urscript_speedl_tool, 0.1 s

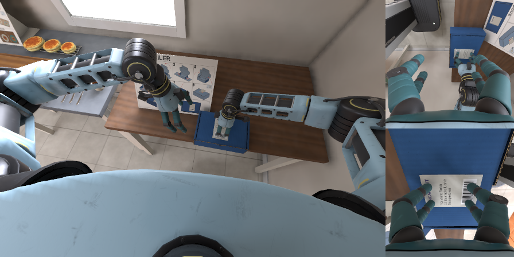R 145 645 296, 1 100 2, -19 2 -98, 61, tips 19 -39 131, 19 38 131, -19 39 131, -19 -38 131. L -36 429 240, 33 94 -6, 17 0 99, 90, tips 19 53 132, 19 -53 131, -19 -53 131, -19 53 131. Base. Head 6 66. Camera 1520, 0 91 41, 100 0 0

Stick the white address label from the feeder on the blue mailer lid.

speedl(in_tool([-0.001, -0.001, 0.012, 0.00, 0.00, 0.00]), a=5) # right
rq_move(114) # right
set_thumb([0.000, 0.000, 0.000]) # right
set_index([0.000, 0.000, 0.000]) # right
set_middle([0.000, 0.000, 0.000]) # right
set_ring([0.000, 0.000, 0.000]) # right
speedl(in_tool([0.000, 0.000, 0.000, 0.00, 0.00, 0.00]), a=5) # left
rq_move(49) # left
set_thumb([0.000, 0.000, 0.000]) # left
set_index([0.000, 0.000, 0.000]) # left
set_middle([0.000, 0.000, 0.000]) # left
set_ring([0.000, 0.000, 0.000]) # left
set_base([0.000, 0.000, 0.00])
set_head([0.00, 0.00])
